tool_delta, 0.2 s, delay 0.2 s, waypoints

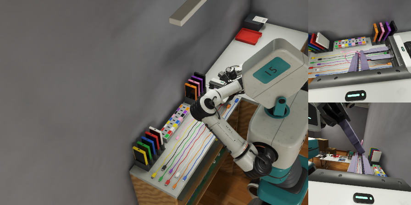R 146 1357 1250, -55 0 -83, -83 0 55, 15. L 139 1332 1243, -54 77 36, 55 0 83, 7. Base. Camera 1544, -8 72 69, 99 11 0

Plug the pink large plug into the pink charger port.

R501500500500500500485 L500500499500499500493 B500500500
